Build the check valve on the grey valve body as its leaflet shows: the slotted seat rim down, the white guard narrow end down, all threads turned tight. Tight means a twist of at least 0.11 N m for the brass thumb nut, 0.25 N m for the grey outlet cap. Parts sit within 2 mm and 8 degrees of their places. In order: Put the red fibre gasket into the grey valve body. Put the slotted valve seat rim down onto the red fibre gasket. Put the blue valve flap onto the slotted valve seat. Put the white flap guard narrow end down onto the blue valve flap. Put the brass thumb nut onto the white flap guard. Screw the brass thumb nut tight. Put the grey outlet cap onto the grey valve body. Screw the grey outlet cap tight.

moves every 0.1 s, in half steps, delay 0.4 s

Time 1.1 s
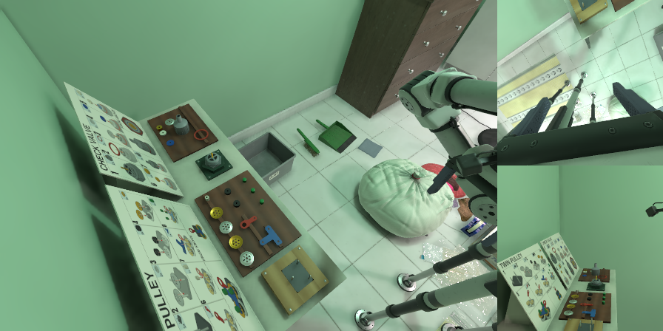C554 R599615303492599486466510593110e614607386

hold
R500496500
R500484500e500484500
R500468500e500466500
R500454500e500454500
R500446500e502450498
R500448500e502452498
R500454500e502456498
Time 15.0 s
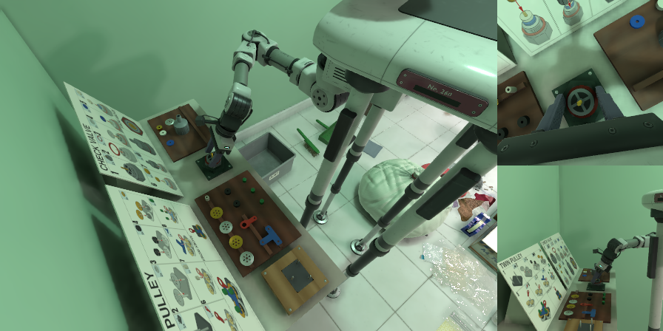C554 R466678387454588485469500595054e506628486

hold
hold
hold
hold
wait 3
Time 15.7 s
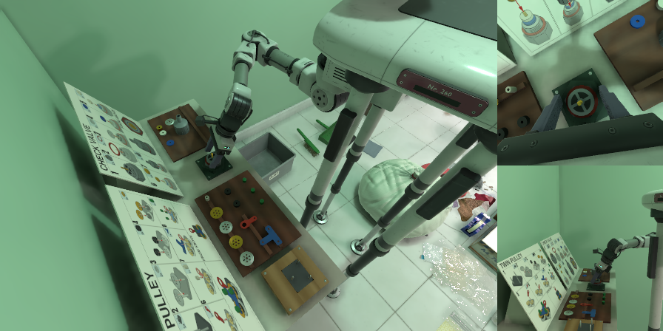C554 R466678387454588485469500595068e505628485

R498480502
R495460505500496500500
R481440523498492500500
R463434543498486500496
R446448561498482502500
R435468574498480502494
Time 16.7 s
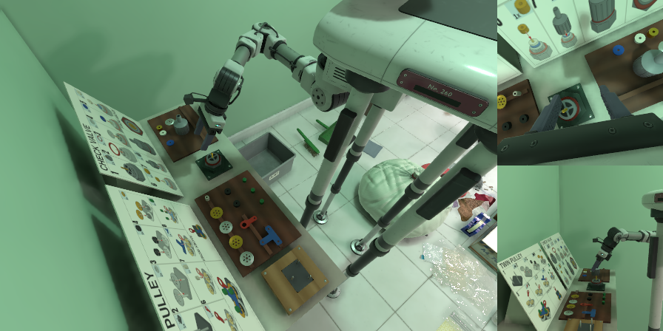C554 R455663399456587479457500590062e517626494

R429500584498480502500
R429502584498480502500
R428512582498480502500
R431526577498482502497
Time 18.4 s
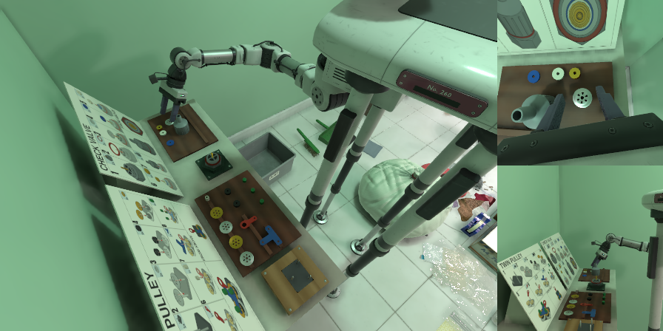C554 R418679441464585462428500569055e523645497

hold
hold
R500502500500500500484
hold
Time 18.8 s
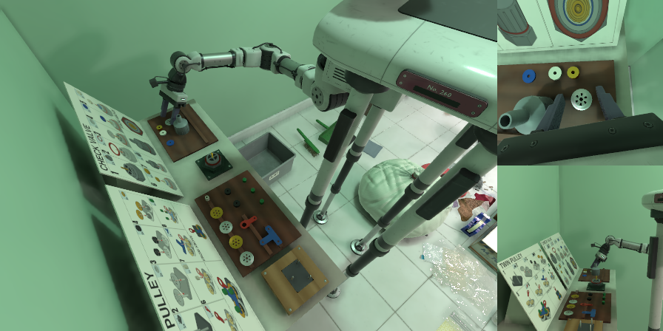C554 R418684441464585462428500569049e522648496

hold
hold
R500500500500500498493
R500500500500500498504
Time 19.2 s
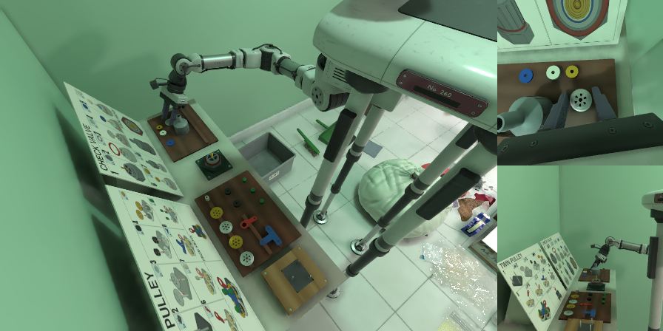C554 R418685441463585462428500569037e522648496

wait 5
R500484500
R502464498500502500500
R508438490500506500500
R518422480500508500500
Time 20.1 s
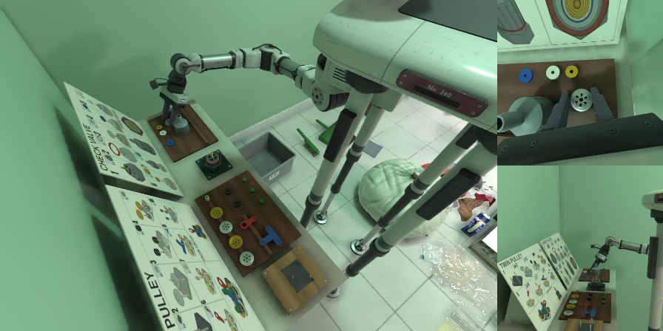C554 R418685441464585462428500569037e522648496

R533420466500510500500
R548434448500514500500
R557456436500516500500
R564476428500518500500e512480508
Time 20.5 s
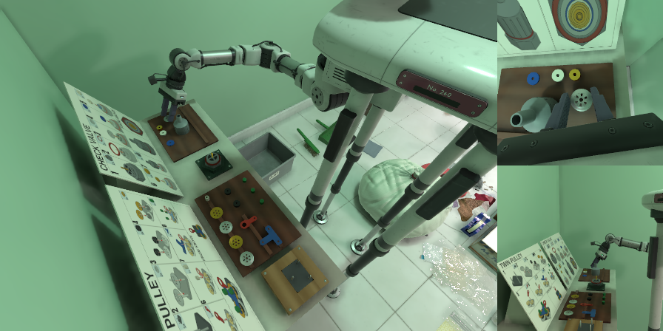C554 R419675439463585463430500571037e522641497

R567492425500518500500e507486505
R569498425500518498500e496482501
R569502425502516498500e488480494
R569500423500516500500
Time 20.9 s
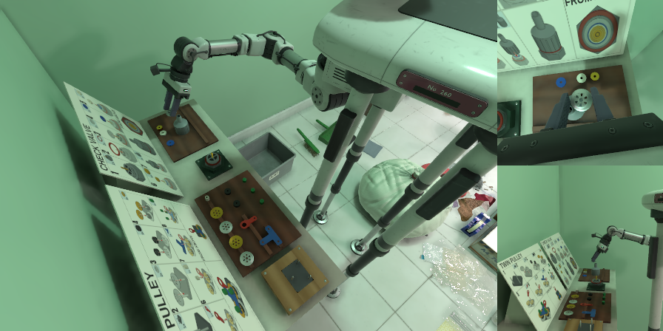C554 R429663428459585467438500578037e525634499

R569502423500518500500
R567502425500518498500
R567506425500518498500
R566510428500518500500e446478461
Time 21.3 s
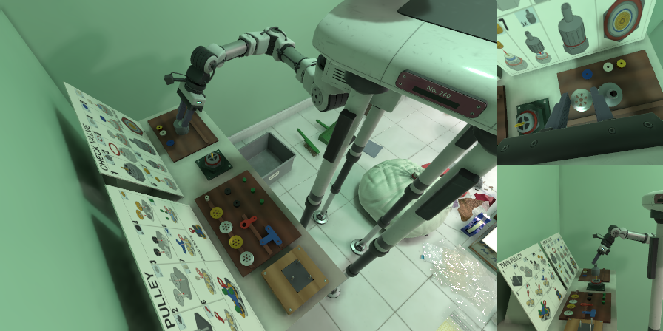C554 R442662414455585472447500585037e524631499

R558516438500518500500e446484459
R544522451500516500500e453488464
R526524471500510498500e470498476
R509518488e484506485
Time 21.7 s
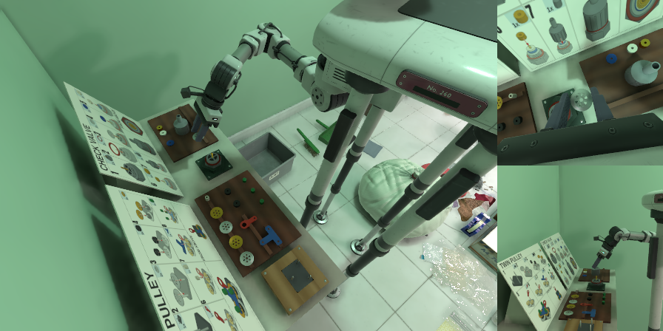C554 R457663398452585478458500591037e517626495

R502510498500502500500
hold
hold
hold
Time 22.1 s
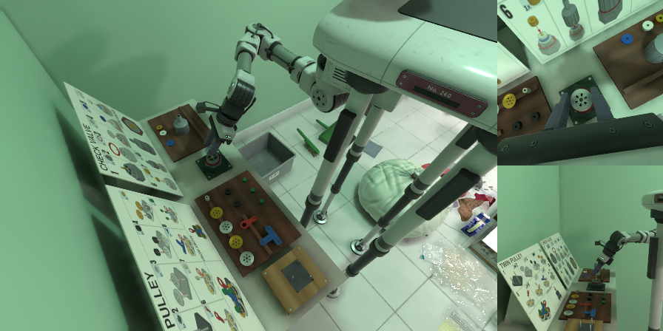C554 R467667387450585483468500595037e508623487

R500502500
R500506500
R500510500
R498508500
hold
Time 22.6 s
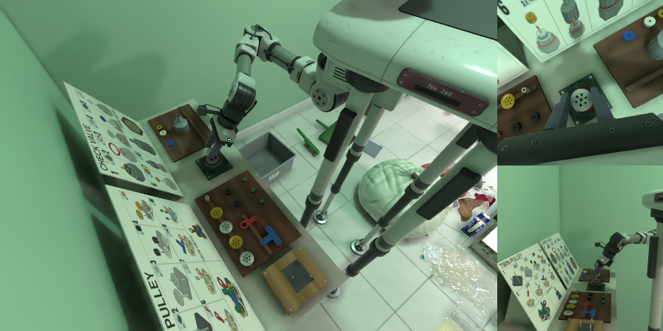C554 R467668387450585484469500595037e507624487

R500502502
hold
hold
R500508500
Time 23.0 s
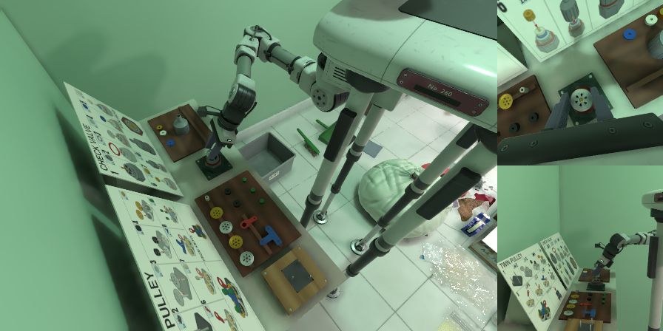C554 R467670387450585484469500595037e507625487

R500516500
R500520500
R500520500
R500514500
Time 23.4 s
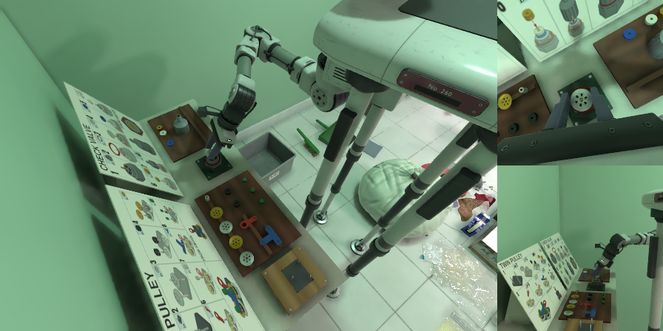C554 R467670387450585484469500595037e507625487

R500508500
hold
hold
hold
